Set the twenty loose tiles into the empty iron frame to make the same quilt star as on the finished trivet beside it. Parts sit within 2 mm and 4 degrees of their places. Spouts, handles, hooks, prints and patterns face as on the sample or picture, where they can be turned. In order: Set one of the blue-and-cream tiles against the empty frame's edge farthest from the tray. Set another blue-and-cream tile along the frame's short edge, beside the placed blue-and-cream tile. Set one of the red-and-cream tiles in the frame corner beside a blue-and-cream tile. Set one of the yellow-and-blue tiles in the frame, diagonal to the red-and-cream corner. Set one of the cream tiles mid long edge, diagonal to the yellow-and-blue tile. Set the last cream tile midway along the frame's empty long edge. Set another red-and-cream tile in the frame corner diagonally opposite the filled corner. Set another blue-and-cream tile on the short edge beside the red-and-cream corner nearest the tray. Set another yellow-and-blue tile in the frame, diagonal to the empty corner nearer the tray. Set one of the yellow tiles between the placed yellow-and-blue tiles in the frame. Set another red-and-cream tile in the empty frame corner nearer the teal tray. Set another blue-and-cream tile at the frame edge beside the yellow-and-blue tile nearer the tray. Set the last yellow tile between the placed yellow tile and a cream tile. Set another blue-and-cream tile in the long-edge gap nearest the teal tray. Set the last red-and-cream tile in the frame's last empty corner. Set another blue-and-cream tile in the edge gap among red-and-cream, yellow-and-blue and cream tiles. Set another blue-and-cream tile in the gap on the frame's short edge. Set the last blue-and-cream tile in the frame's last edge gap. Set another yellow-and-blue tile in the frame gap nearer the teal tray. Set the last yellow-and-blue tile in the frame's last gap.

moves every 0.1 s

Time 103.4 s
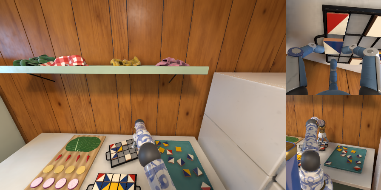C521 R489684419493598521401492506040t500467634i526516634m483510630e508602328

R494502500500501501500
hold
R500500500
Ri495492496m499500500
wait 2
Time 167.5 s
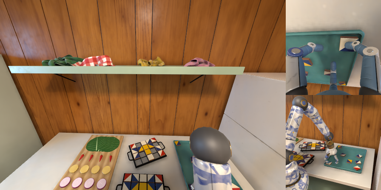C521 R588688348511598514418501558064t500463639i540520644m467519639e546562304

R501491500503500501500t500500501i503503500
R501493501504500502500t500501500i494499497
R501497501504499502500t500499500i492497496
R501499501504499501500t500499500i493497496
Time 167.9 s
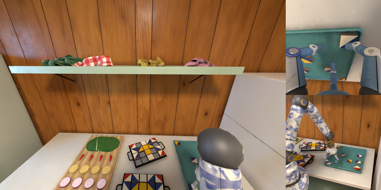C521 R588686349509598520418496557062t500462640i536520641m467519639e549560300

R500500501504500501500
R500501500503500501500
R500502500502500501500
R500502500501500501500
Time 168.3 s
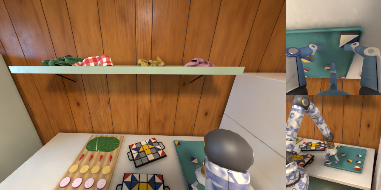C521 R588686349507597524418492557060t500462640i533519639m467519639e553559298

R500501500
hold
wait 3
R500501500t500504496i495498494m505498494
Rt500505494
